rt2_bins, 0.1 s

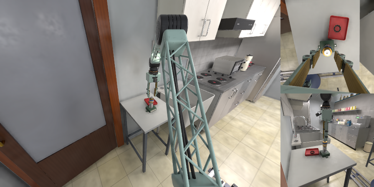R 803 -462 197, 0 0 -100, -23 -97 0, 60. Camera 56 161 780, 73 -47 -51, -54 -84 0

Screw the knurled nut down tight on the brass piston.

0 125 130 145 128 128 128 169
